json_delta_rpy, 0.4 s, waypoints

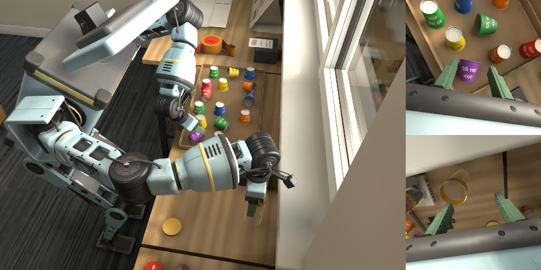R 658 -301 173, -1 1 -100, 0 -100 -1, 78. L 431 39 82, 35 45 -82, 79 -62 -1, 56. Base. Camera 614 -846 1002, -12 67 -73, 98 17 0

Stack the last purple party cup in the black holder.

{"right": {"position": {"x": 0.1, "y": -0.1, "z": 0.0}}, "left": {"position": {"x": -3.0, "y": 3.2, "z": -55.9}, "rotation": {"roll": 0.5, "pitch": -1.0, "yaw": 1.8}}, "base": {"forward": 0.0, "left": 0.2, "turn_left": 0.0}}
